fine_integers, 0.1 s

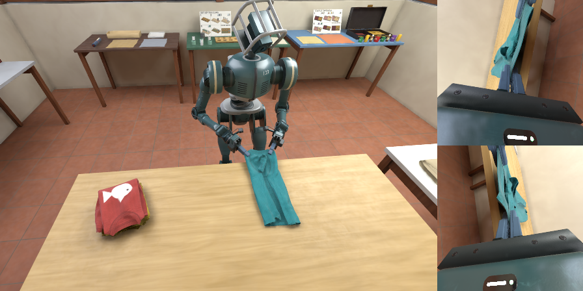R 407 -72 33, 79 58 -20, 24 1 97, 4. L 410 56 34, 79 -58 -21, -25 0 -97, 4. Base. Camera 1141 -330 842, -71 9 -70, 13 99 1
40713,-7242,3289,10855,18112,15857,381,41018,5552,3432,-11017,18166,-15860,398,0,0,0

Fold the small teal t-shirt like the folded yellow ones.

40877,-7291,5187,11959,18775,15601,0,41182,5505,5329,-12069,18826,-15565,320,5,1,0
